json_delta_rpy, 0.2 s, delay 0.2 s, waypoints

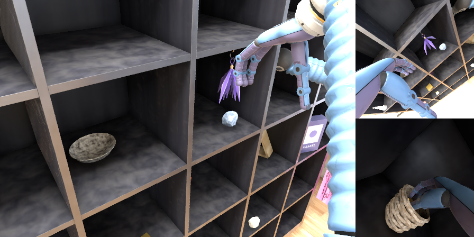R 1104 -78 412, 43 -4 -90, 90 3 43, 36, tips 15 16 144, 23 67 143, 6 67 142, -10 67 137. L 619 393 678, 0 0 -100, -100 0 0, 116, tips 15 27 139, 23 -111 142, 6 -111 142, -10 -112 137. Camera 329 844 914, 69 -51 -52, -59 -81 1

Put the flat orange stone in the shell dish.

{"right": {"position": {"x": -2.2, "y": 0.2, "z": 22.3}, "rotation": {"roll": 0.0, "pitch": -0.2, "yaw": -0.1}, "thumb": {"thumb_x": 0.1, "thumb_y": -0.3, "thumb_z": 0.0}, "index": {"index_x": 0.0, "index_y": -0.4, "index_z": 0.0}, "middle": {"middle_x": 0.0, "middle_y": -0.4, "middle_z": 0.0}, "ring": {"ring_x": 0.0, "ring_y": 0.2, "ring_z": 0.0}}, "left": {"position": {"x": -0.3, "y": -0.1, "z": 0.4}, "rotation": {"roll": 0.1, "pitch": -0.1, "yaw": 0.0}}}
